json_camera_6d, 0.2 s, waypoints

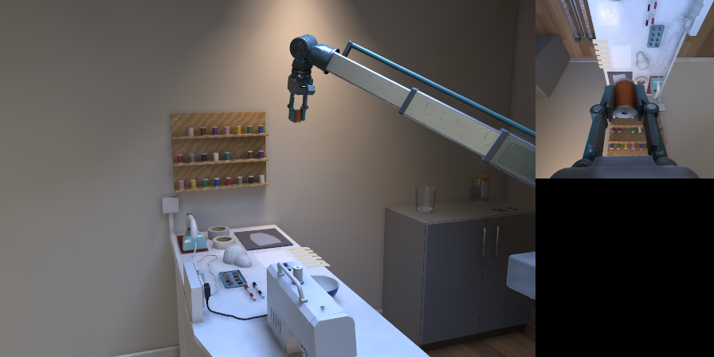R 99 -212 1436, -6 87 49, -95 10 -30, 26. Base. Camera 1457, -2 -99 -17
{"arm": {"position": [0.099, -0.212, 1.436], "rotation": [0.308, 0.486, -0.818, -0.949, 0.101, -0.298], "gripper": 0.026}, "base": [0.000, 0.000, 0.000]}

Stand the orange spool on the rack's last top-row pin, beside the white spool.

{"arm": {"position": [0.099, -0.212, 1.436], "rotation": [0.309, 0.486, -0.818, -0.949, 0.101, -0.298], "gripper": 0.017}, "base": [0.004, 0.000, 0.002]}
